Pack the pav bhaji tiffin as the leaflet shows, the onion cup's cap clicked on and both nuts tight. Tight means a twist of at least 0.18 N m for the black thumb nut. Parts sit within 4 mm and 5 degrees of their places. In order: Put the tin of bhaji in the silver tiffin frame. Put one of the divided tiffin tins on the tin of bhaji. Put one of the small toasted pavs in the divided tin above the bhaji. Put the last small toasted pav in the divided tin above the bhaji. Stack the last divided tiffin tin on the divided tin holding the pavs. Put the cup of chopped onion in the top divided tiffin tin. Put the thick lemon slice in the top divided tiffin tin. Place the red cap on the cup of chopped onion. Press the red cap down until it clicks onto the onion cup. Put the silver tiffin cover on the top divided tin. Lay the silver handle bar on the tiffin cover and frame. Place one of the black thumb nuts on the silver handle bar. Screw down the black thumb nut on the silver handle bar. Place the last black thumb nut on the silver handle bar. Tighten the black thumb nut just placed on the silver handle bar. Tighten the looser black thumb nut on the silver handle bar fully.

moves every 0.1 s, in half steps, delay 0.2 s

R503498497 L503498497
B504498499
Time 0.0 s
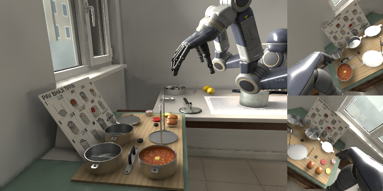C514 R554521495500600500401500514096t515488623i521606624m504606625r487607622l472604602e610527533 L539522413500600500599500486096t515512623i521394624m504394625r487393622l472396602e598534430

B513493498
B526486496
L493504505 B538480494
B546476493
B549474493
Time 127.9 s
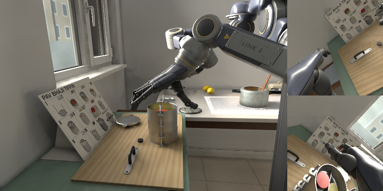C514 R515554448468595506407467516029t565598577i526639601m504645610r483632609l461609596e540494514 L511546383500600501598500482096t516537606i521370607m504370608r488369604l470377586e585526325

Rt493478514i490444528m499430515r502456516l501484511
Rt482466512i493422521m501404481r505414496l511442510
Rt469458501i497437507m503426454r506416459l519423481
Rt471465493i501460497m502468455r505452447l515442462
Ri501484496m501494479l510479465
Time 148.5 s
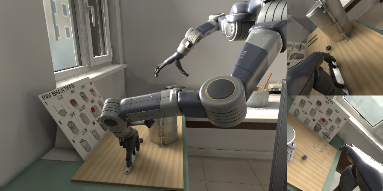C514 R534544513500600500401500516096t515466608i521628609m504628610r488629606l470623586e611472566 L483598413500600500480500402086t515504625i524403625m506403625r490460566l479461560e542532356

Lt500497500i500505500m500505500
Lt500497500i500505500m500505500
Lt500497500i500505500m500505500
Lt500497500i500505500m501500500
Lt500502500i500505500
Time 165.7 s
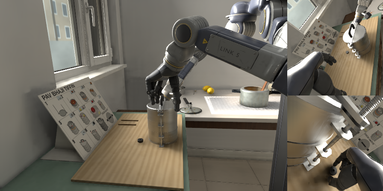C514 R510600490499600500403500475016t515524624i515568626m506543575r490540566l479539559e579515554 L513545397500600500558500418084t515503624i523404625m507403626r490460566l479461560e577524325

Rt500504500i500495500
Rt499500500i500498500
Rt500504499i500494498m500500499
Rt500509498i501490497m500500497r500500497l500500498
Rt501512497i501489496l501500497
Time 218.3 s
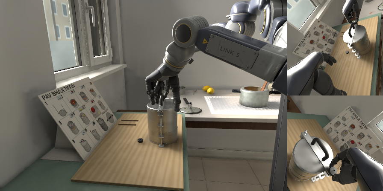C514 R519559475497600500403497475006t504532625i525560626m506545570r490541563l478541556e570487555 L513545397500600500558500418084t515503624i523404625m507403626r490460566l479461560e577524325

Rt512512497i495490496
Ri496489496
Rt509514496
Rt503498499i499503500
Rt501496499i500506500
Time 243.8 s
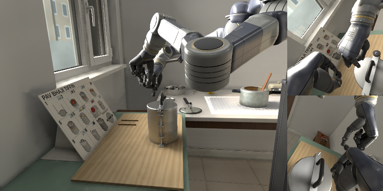C514 R506554458486595471458468415000t521544581i517548624m506543574r490540566l478539560e574511553 L500536443499600500571501430010t515471624i515436625m506455563r490457556l478458551e532510351

L539512480500480500500
L547526477498470499500
L545544477498466499500
L533564485500466500500
L519566492500470500500e512536507
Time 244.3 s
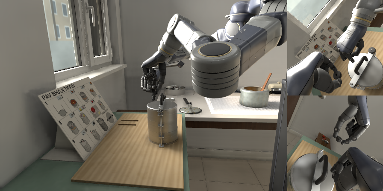C514 R506556458486594470460467414000t521544581i517548624m506543574r490540566l478539560e575513553 L510542438500600500585500448010t515471624i515436625m506455563r490457556l478458551e535515349

L508552496500478500500e506522508
L503530500499488502500e503514505
L503512500
hold
hold
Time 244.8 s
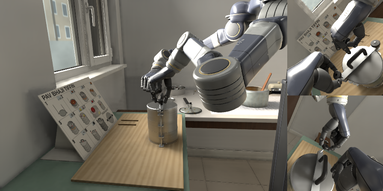C514 R506556459486594470460467414000t521544581i517548624m506543574r490540566l478539560e575513553 L512553437499600500593501463010t515471624i515436625m506455563r490457556l478458551e538521350

hold
hold
R502498501
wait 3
L503502500
L502506501
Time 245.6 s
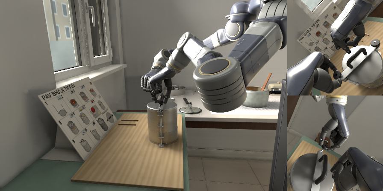C514 R506556459486594470460467414000t521544581i517548624m506543574r490540566l478539560e575513553 L512553437499600500593501463010t515471624i515436625m506455563r490457556l478458551e538521350

L500510500t500489497i502512497
L501510498
L503510500
L503512500
L501512498
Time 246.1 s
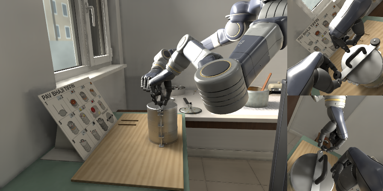C514 R506556459486594470460467414000t521544581i517548624m506543574r490540566l478539560e575513553 L512556437499600500593501463010t514471624i515436626m506455563r490457556l478458551e539522350

L501510498
L503510500
L503508500
hold
hold
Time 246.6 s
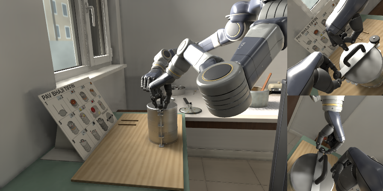C514 R506556459486594470460467414000t521544581i517548624m506543574r490540566l478539560e575513553 L512558437499600500593501463010t514471624i515436625m506455563r490457556l478458551e540524350

Lt501493498i501507498m500500501r500500501l500500501
Lt500504500i500496500m500500502r500501502
Lt500505500i500495500m500500503r500501502l500501502
Lr500501502l501501502
Lt501502500i499498500m500500502r500500502l501501502
Lm500500502
Lt501499500i499501500r500500501l500500501
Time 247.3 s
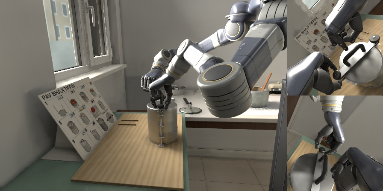C514 R506556459486594470460467414000t521544581i517548624m506543574r490540566l478539560e575513553 L512559437499600500593501463017t515476624i515431625m506455566r490458559l479460553e540524350

Lt501495499i500506499m500500502r500500501l500500501
Lt501488498i502512498r500500501
Lt501484497i502516497r500500501
Lt497487497i502514497l500500501
Lt497487497i502514496m500500501
Lt497486497i504514496r500500501
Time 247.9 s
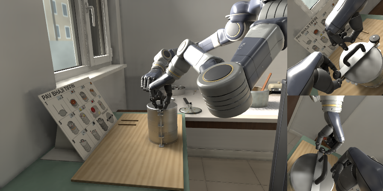C514 R506556459486594470460467414000t521544581i517548624m506543574r490540566l478539560e575513553 L512559437499600500593501463010t515471624i515436626m507455568r490458560l478460555e540524350

Lt497486497
Lt497485497i505515496
Lt498484497i504516496
Lt499483497
Lt500483497i500516495
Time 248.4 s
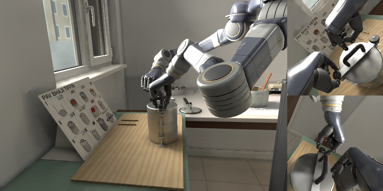C514 R506556459486594470460467414000t521544581i517548624m506543574r490540566l478539560e575513553 L512559437499600500593501463009t509470624i521437626m507455569r490458561l478460555e540524350

Lt502483497i499516495
Lt496497500i504504500
Lt495500500i505501500
Lt496502500i504499499
Lt500505500i499496499
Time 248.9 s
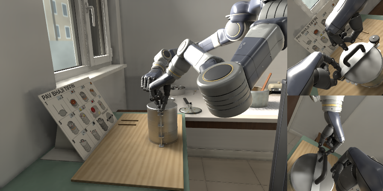C514 R506556459486594470460467414000t521544581i517548624m506543574r490540566l478539560e575513553 L512559437499600500593501463003t501466625i529441626m507455569r490458561l478460555e540524350

Lt507508500i492492500
Lt514508500i487492500
Lt515506500i486495500
Lt510500499i491501499
Lt505492498i498508498
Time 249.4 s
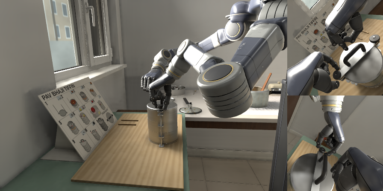C514 R506556459486594470460467414000t521544581i517548624m506543574r490540566l478539560e575513553 L512559437499600500593501463015t509474625i521433626m507455569r490458561l478460555e540524350

Lt502486497i502514497
Lt498486497i502515497m500500501
hold
Lt497487497i502514496
Lt497486497i504514496
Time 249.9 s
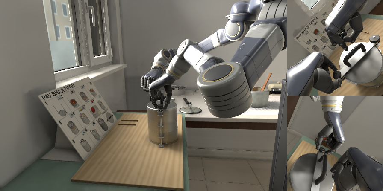C514 R506556459486594470460467414000t521544581i517548624m506543574r490540566l478539560e575513553 L512559437499600500593501463010t514471624i515436625m507455569r490458561l478460555e540524350

Lt497485497i505515496
Lt497484497i505515496
Lt498483497i503516496
Lt500483497i502516495
Lt502483497i500516495
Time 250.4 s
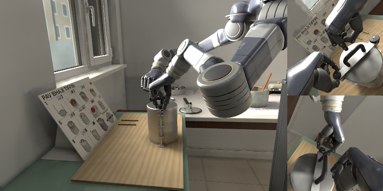C514 R506556459486594470460467414000t521544581i517548624m506543574r490540566l478539560e575513553 L512559437499600500593501463007t506469624i524438626m507455570r490458561l478460555e540524350

Lt497497500i503503500
Lt496500500i502500500
Lt495502500i503498500
Lt498503500i501497500
Lt504507500i496494500
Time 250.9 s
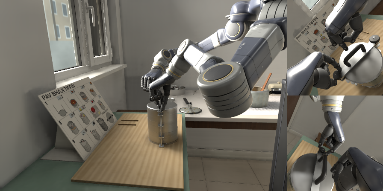C514 R506556459486594470460467414000t521544581i517548624m506543574r490540566l478539560e575513553 L512559437499600500593501463003t500466624i530441626m507455570r490458561l478460555e540524350

Lt512508500i489492500
Lt515507500i485494500
Lt513503500i489498500
Lt507495499i495506499
Lt503488497i500513497
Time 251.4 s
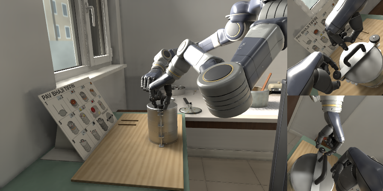C514 R506556459486594470460467414000t521544581i517548624m506543574r490540566l478539560e575513553 L512559437499600500593501463016t513475625i516432626m507455570r490458561l478460555e540524350

Lt501485497i502516497
Lt497486497i502514496
Li503514496
Lt497486496
Lt497485496i504515495
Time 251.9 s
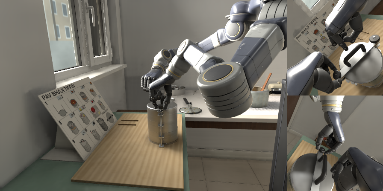C514 R506556459486594470460467414000t521544581i517548624m506543574r490540566l478539560e575513553 L512559437499600500593501463010t515471624i515436626m507455570r490458561l478460555e540524350

Lt497484496i504515495
Lt498483497i505515495
Lt499483498i503516496
Lt501483498i501516496
Lt503484498i499516496
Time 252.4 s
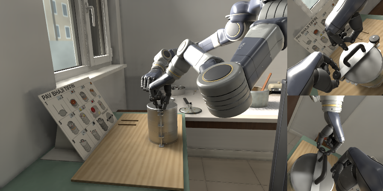C514 R506556459486594470460467414000t521544581i517548624m506543574r490540566l478539560e575513553 L512559437499600500593501463006t505468624i524439626m507455570r490458561l478460555e540524350

Lt496498499i503503499
Lt495501499i504499499
Lt496503500
Lt501506500i498495500
Lt509508500i492492500
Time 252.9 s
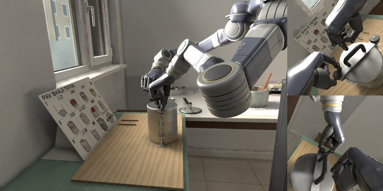C514 R506556459486594470460467414000t521544581i517548624m506543574r490540566l478539560e575513553 L512559437499600500593501463003t498466624i531440625m507455570r490458561l478460555e540524350

Lt515508500i486492500
Lt514505500i487495500
Lt509498500i493502500
Lt504490498i499510498
Lt501485497i501516497
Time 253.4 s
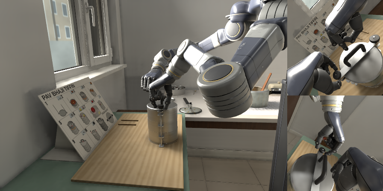C514 R506556459486594470460467414000t521544581i517548624m506543574r490540566l478539560e575513553 L512559437499600500593501463017t514475624i516431626m507455570r490458561l478460555e540524350

Lt498486497i502515497
Lt497487497
Lt497486497i503514496
Lt497485496i503514495
Li504515495
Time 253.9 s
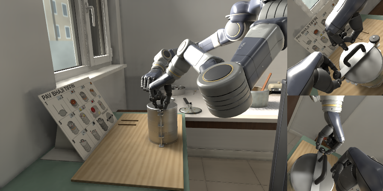C514 R506556459486594470460467414000t521544581i517548624m506543574r490540566l478539560e575513553 L512559437499600500593501463010t513471624i516436626m507455570r490458561l478460555e540524350

Lt498483497i504515496
Lt499483497i504516496
Lt500482498
Li499516495
Lt496497500i502503500
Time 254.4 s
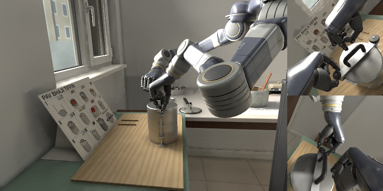C514 R506556459486594470460467414000t521544581i517548624m506543574r490540566l478539560e575513553 L512559437499600500593501463004t504467624i526440626m507455570r490458561l478460555e540524350

Lt496500500i504500500
Lt495502499i504499499
Lt499504499i501497499
Lt505507500i494493500
Lt513509500i488492500
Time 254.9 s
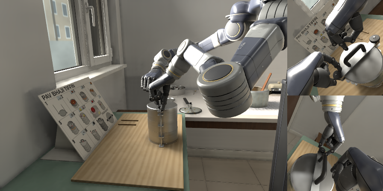C514 R506556459486594470460467414000t521544581i517548624m506543574r490540566l478539560e575513553 L512559437499600500593501463004t498467624i531440625m507455570r490458561l478460555e540524350

Lt516507500i486494500
Lt512502500i490499500
Lt506493499i496507499
Lt502486497i501514497
Lt501485497i502515497
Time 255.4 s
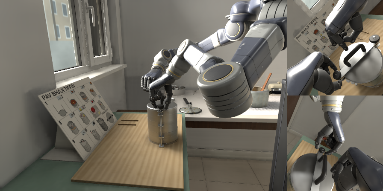C514 R506556459486594470460467414000t521544581i517548624m506543574r490540566l478539560e575513553 L512559437499600500593501463016t515475624i515432626m507455570r490458561l478460555e540524350

Lt497486497i502514497
hold
Lt496486496i503515495
Lt497485496i505515495
Lt497484496
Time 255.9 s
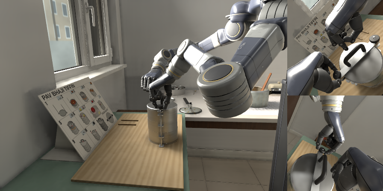C514 R506556459486594470460467414000t521544581i517548624m506543574r490540566l478539560e575513553 L512559437499600500593501463010t512471624i516436626m507455570r490458561l478460555e540524350

Lt498483497i504516496
Lt500483498i502516496
Lt502483498i501516496
L501500498
Lt496499500i503502500
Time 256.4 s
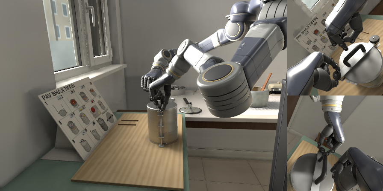C514 R506556459486594470460467414000t521544581i517548624m506543574r490540566l478539560e575513553 L512559437499600500593501463004t503466625i526440626m507455570r490458561l478460555e540524350

Lt495502500i505499500
Lt496503500i503497500
Lt502506499i497494499
Lt511508500i490492500
Lt515508500i485493500
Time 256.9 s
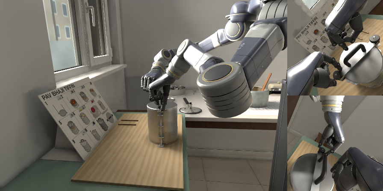C514 R506556459486594470460467414000t521544581i517548624m506543574r490540566l478539560e575513553 L512559437499600500593501463006t499468625i530438626m507455570r490458561l478460555e540524350

Lt513504500i488497500
Lt508497499i494504499
Lt504489498i500511498
Lt502485497i502515497
Lt498486497i502515497
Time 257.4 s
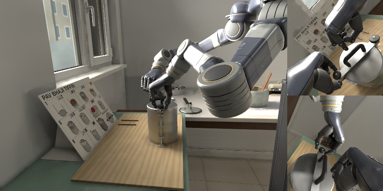C514 R506556459486594470460467414000t521544581i517548624m506543574r490540566l478539560e575513553 L512559437499600500593501463013t515473624i515434626m507455570r490458561l478460555e540524350

Li502514496
Lt497486497
Li503514495
hold
Lt499485496i503514495
Li503514496
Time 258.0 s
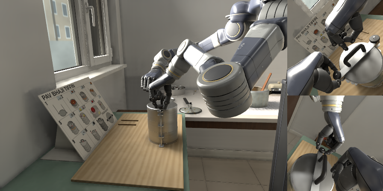C514 R506556459486594470460467414000t521544581i517548624m506543574r490540566l478539560e575513553 L512559437499600500593501463010t512471625i516436626m507455570r490458561l478460555e540524350

hold
Lt501485497i502515496
Lt499500500i502500500
Lt498503500i502497500
Lt499504500i501496500
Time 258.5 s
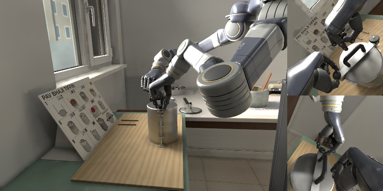C514 R506556459486594470460467414000t521544581i517548624m506543574r490540566l478539560e575513553 L512559437499600500593501463008t507470624i522438626m507455570r490458561l478460555e540524350

Lt501504500i499497500
Lt505503500i496497500
Lt508502500i493498500
Lt508501500i493498500
Lt505498499i496502499
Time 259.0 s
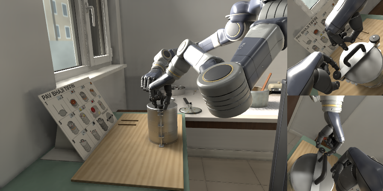C514 R506556459486594470460467414000t521544581i517548624m506543574r490540566l478539560e575513553 L512559437499600500593501463016t509475624i520432626m507455570r490458561l478460555e540524350

Lt502491498i499509498
Lt501486497i501515497
Lt498486498i502515497
hold
Lt498487497
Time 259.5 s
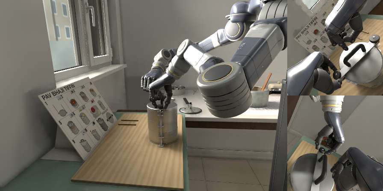C514 R506556459486594470460467414000t521544581i517548624m506543574r490540566l478539560e575513553 L512559437499600500593501463011t516472624i515436625m507455570r490458561l478460555e540524350

hold
Li502514496
hold
Lt499487497
Li503514496
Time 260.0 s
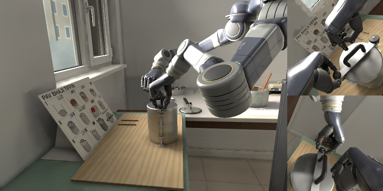C514 R506556459486594470460467414000t521544581i517548624m506543574r490540566l478539560e575513553 L512559437499600500593501463010t513471624i515436626m507455570r490458561l478460555e540524350

hold
Lt503487496i502513496
Lt503492498i501508498
Lt501501499i500499499
Lt500505500i500495500
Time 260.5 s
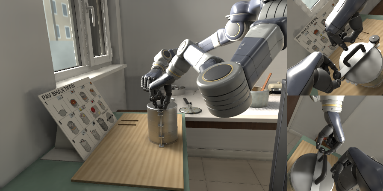C514 R506556459486594470460467414000t521544581i517548624m506543574r490540566l478539560e575513553 L512559437499600500593501463010t512471624i517436626m507455570r490458561l478460555e540524350

hold
Lt501503500
Li499499500
Lt502500500
Lt500499500
Lt501500501m500501503r500500502l500500501
